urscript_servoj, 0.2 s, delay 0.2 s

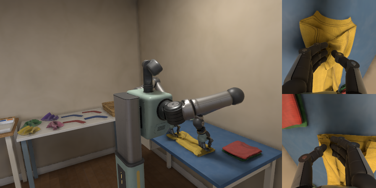R joints 106 29 -126 132 -63 -32 14, 460 -148 874, 42 -1 -91, -90 11 -42, 10, tips 0 -15 145, 23 13 146, 0 12 146, -23 13 146. L joints 107 30 -125 139 -67 -34 9, 425 154 885, 42 0 -91, 90 -10 42, 9, tips 0 15 145, 23 -12 147, 0 -11 146, -23 -12 146. Torso joints 722. Base. Camera -581 -986 1559, 50 84 -21, 86 -51 -5
servoj([1.8586, 0.5013, -2.2022, 2.2969, -1.1041, -0.5506, 0.2470]) # right
rq_move(235) # right
set_thumb([0.000, -0.015, 0.145]) # right
set_index([0.023, 0.013, 0.146]) # right
set_middle([0.000, 0.012, 0.146]) # right
set_ring([-0.023, 0.013, 0.146]) # right
servoj([1.8666, 0.5225, -2.1823, 2.4262, -1.1753, -0.5874, 0.1520]) # left
rq_move(238) # left
set_thumb([0.000, 0.015, 0.145]) # left
set_index([0.023, -0.012, 0.147]) # left
set_middle([0.000, -0.011, 0.146]) # left
set_ring([-0.023, -0.012, 0.146]) # left
set_torso([0.722])
set_base([0.000, 0.000, 0.0000])

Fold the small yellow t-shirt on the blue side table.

servoj([1.8608, 0.4935, -2.1999, 2.3136, -1.1163, -0.5541, 0.2732]) # right
rq_move(215) # right
set_thumb([0.000, -0.019, 0.145]) # right
set_index([0.023, 0.018, 0.146]) # right
set_middle([0.000, 0.018, 0.146]) # right
set_ring([-0.023, 0.018, 0.146]) # right
servoj([1.8672, 0.5171, -2.1830, 2.4406, -1.1845, -0.5922, 0.1738]) # left
rq_move(217) # left
set_thumb([0.000, 0.019, 0.145]) # left
set_index([0.023, -0.017, 0.147]) # left
set_middle([0.000, -0.017, 0.146]) # left
set_ring([-0.023, -0.017, 0.147]) # left
